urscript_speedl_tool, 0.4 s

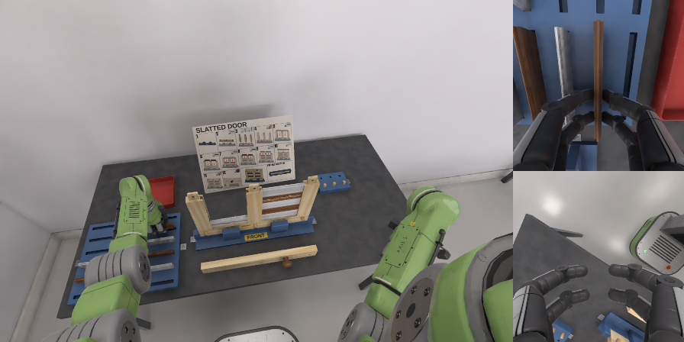R 417 716 257, 11 99 -4, -72 6 -69, 25, tips 18 -20 131, 18 20 131, -18 20 130, -18 -20 131. L -370 859 409, -1 100 0, -15 0 99, 4, tips 18 9 146, 18 -11 146, -18 -10 146, -18 10 146. Base. Head -9 52. Camera 1635, 0 78 62, 100 0 0

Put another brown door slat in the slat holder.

speedl(in_tool([0.000, 0.000, 0.000, 0.00, 0.00, 0.00]), a=5) # right
rq_move(205) # right
set_thumb([0.000, 0.000, 0.000]) # right
set_index([0.000, 0.000, 0.000]) # right
set_middle([0.000, 0.000, 0.000]) # right
set_ring([0.000, 0.000, 0.000]) # right
speedl(in_tool([-0.001, 0.001, 0.029, 0.02, 0.00, 0.02]), a=5) # left
rq_move(255) # left
set_thumb([0.000, 0.000, 0.000]) # left
set_index([0.000, 0.000, 0.000]) # left
set_middle([0.000, 0.000, 0.000]) # left
set_ring([0.000, 0.000, 0.000]) # left
set_base([0.000, 0.000, 0.000])
set_head([0.00, 0.00])
